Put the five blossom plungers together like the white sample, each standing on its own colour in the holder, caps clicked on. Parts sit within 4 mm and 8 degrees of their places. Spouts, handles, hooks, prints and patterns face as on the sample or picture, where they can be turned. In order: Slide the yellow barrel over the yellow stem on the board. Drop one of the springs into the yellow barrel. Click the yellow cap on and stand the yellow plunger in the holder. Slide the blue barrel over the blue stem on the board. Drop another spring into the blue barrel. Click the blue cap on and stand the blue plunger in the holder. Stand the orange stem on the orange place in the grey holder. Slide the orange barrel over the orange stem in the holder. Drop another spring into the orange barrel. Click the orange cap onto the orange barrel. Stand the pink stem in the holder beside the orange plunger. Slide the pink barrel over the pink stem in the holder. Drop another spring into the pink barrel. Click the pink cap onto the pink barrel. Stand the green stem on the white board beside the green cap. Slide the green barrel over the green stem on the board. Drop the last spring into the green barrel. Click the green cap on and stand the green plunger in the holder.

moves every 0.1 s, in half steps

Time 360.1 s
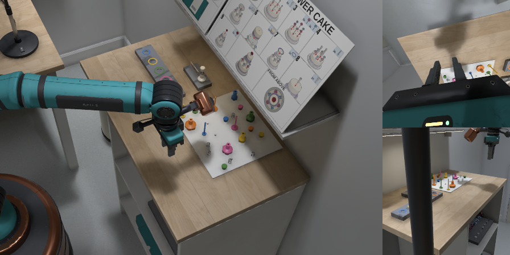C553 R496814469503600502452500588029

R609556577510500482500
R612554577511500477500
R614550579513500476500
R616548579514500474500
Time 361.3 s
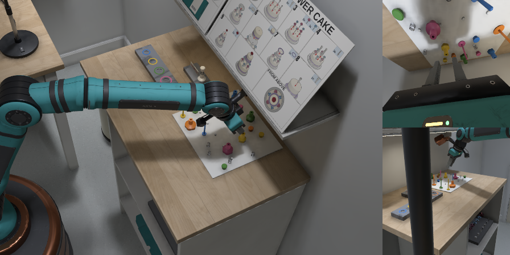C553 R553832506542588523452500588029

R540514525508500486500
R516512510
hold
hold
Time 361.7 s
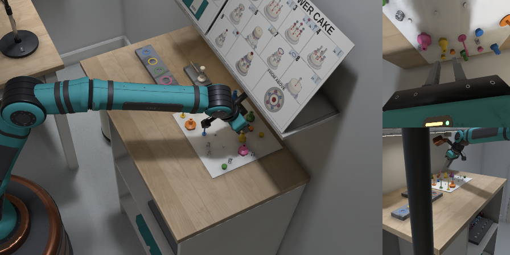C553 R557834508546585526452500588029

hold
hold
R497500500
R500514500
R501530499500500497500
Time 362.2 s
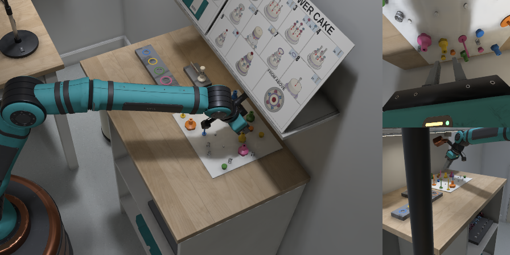C553 R557835508546585526452500588029

R501544499
R500550500
R497548500
R497538500
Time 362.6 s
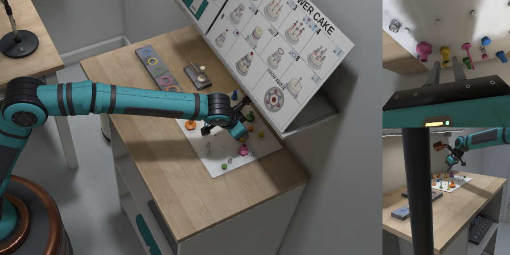C553 R557844508547584526452500588029

R497522500
hold
hold
hold
R497498500500500500471
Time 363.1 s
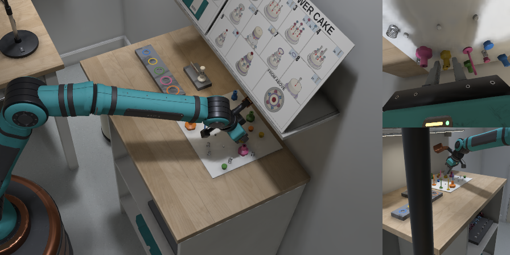C553 R557846508547584526452500588029

hold
hold
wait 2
R493490504
R484478507
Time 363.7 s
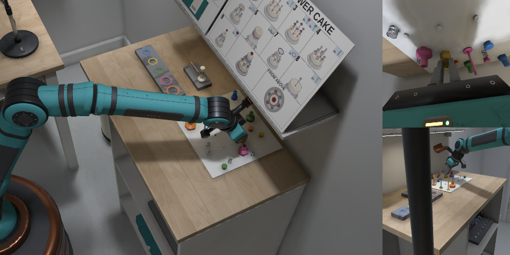C553 R557846508547584526452500588013

R462468519500502500500
R432464531
R407462543500504500500
R391462550500506500500
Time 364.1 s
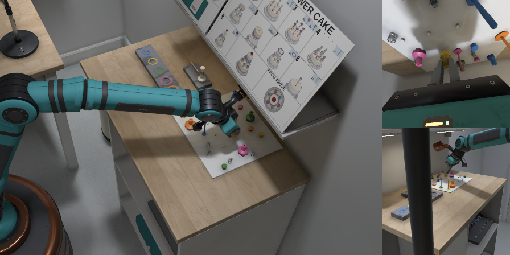C553 R549841512547584525453500588013

R384458552
R381456554500506500500
R381458554500508500500
R380460553499510501500
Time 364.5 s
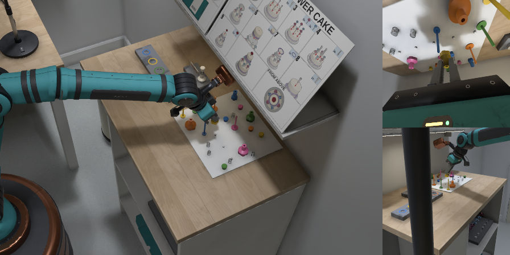C553 R531835520549584523456500590013

R381460552499512501500
R386458550501512501500
R400458547501512501500
R421464540501510501500
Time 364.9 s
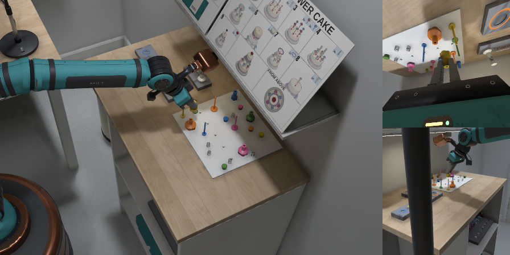C553 R513829529550584520463500593013

R448478530500508500500
R472498517
R487506507
hold
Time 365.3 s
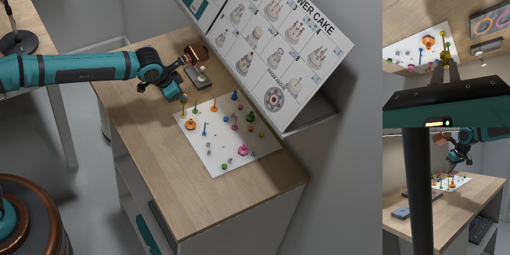C553 R506827533550584518466500594013

hold
hold
hold
R500502500
R499518501
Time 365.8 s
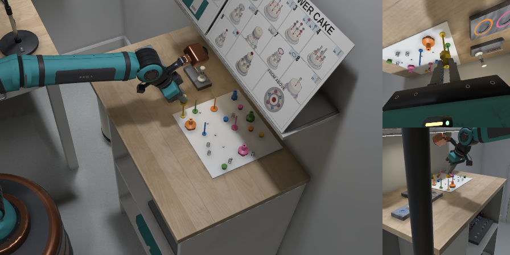C553 R506828533550584518466500594013

R499536501
R499554501
R500562500
R499566499
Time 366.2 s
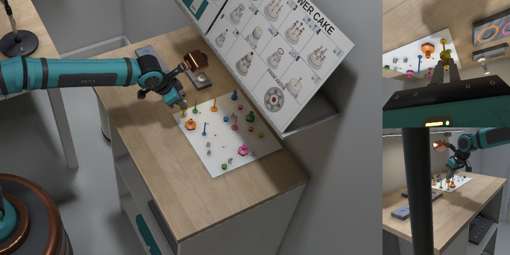C553 R506837533550584518466500594013

R497564500
R497554500
R497540500
R497522500
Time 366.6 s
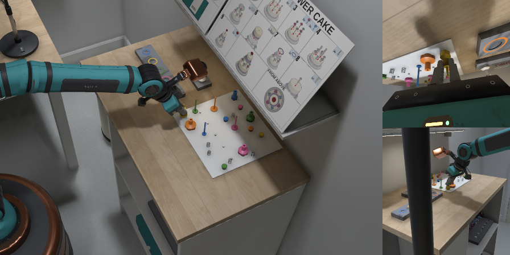C553 R506845533550584518466500594013

hold
hold
hold
R500498500500500500511
hold
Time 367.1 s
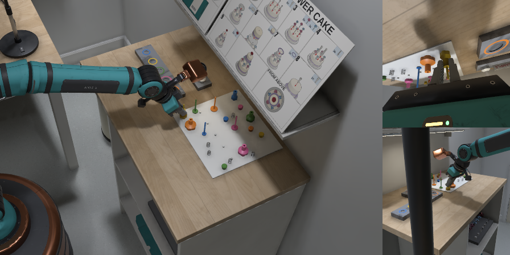C553 R506846533550584518466500594019

hold
hold
hold
R497484500
R497464500
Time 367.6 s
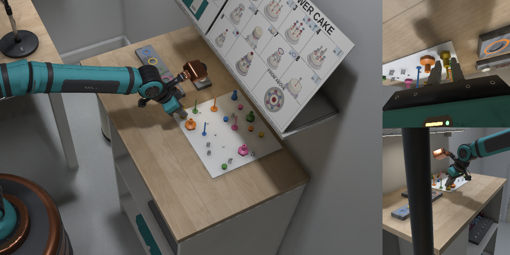C553 R506846533550584518466500594024

R499432499500498503500
R497402497497496506500
R508404477494488514500
R524430450489482523500
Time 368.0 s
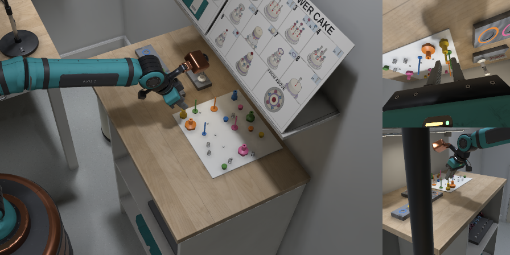C553 R506833532547586518464500593024

R542474421486476531500
R553510404483472534500
R556532395482470535500
R557542391480470534500
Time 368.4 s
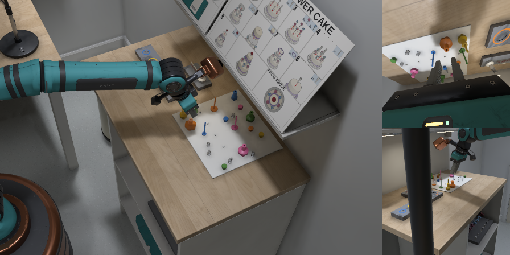C553 R514832518529594516450500587024

R556544389479470533500
R557544388478470531500
R553544398478472528500
R545546412478476526500
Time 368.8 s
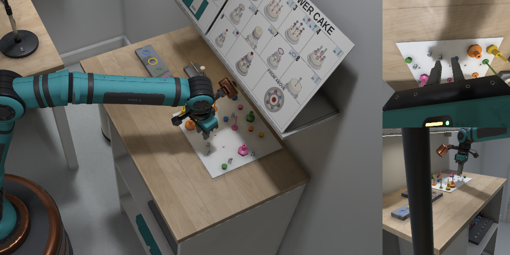C553 R524840501509599508436500577024

R532540436482482518500
R518532462
R507520482
hold
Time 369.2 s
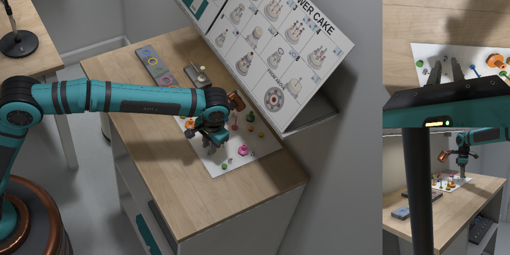C553 R528846492500600501430500572024

R499502499499500501500
hold
hold
hold
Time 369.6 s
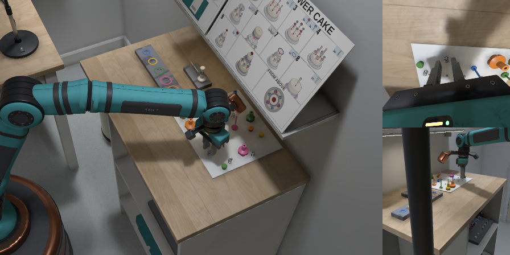C553 R528847492500600500430500572024

hold
R497504500
R496514501
R496522501
R496522501
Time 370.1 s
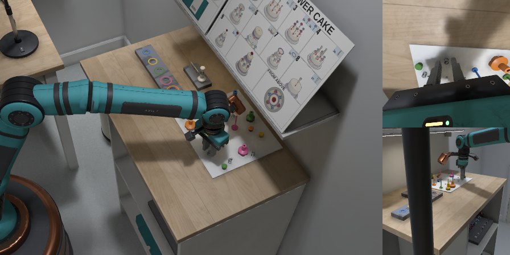C553 R528849492500600500430500572024

R499516501
hold
hold
hold
